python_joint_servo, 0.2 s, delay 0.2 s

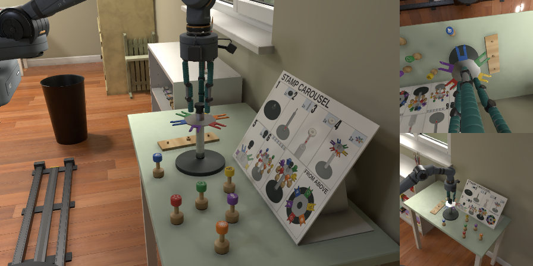R joints -15 37 54 59 -23 79 101, 659 -140 186, 0 -1 -100, -58 82 -1, 37. Torso joints 822. Camera 406 -1123 570, 23 88 -42, 97 -25 -1
arm.servo_j([-0.269, 0.652, 0.941, 1.029, -0.396, 1.377, 1.755])
arm.gripper.move(0.037)
torso.move(0.822)

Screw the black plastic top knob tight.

arm.servo_j([-0.148, 0.495, 0.908, 1.102, -0.384, 1.339, 0.938])
